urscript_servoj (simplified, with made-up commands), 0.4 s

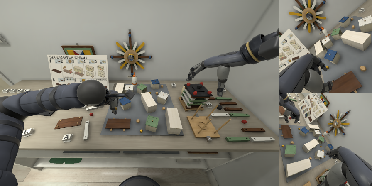R joints 132 74 -97 121 108 -76 16, 420 -250 281, 0 0 -100, 82 58 0, 96, tips 15 -12 123, 21 106 124, 4 106 125, -13 107 122, -28 104 102. L joints 83 42 -71 135 58 -103 85, 434 114 131, 0 0 -100, -100 -1 0, 18, tips 15 -23 124, 16 -69 125, 6 -44 74, -10 -40 66, -21 -39 59. Torso joints 618. Base. Head -1 42. Camera 134 -1 497, 75 -1 -66, -1 -100 0
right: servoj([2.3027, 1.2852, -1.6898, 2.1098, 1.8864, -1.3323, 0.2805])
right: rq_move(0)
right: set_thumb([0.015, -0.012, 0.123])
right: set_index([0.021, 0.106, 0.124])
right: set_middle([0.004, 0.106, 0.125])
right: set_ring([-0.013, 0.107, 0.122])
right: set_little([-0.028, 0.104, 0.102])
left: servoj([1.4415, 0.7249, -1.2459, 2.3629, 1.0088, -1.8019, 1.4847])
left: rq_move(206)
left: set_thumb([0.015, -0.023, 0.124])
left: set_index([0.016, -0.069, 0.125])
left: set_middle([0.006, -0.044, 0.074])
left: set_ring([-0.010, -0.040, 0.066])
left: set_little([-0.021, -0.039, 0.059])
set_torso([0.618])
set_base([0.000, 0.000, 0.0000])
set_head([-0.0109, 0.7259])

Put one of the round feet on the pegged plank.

right: servoj([2.3053, 1.2815, -1.6878, 2.1058, 1.8897, -1.3351, 0.2810])
left: servoj([1.5090, 0.4145, -1.5005, 2.2326, 0.9161, -1.7785, 1.7335])
left: rq_move(209)
left: set_index([0.015, -0.071, 0.125])
left: set_middle([0.006, -0.044, 0.075])
set_torso([0.616])
